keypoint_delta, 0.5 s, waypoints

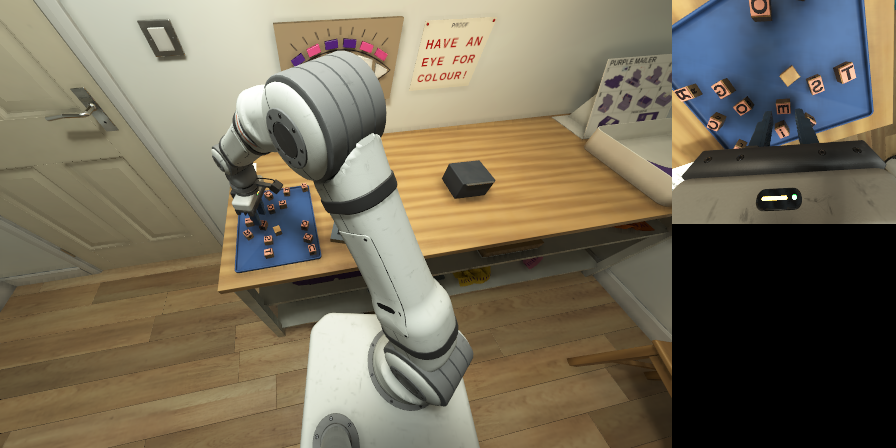R -232 555 438, 0 100 1, -12 1 -99, 32. Camera 620, 0 80 59, 100 0 0

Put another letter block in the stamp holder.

R497532502500500499500500499
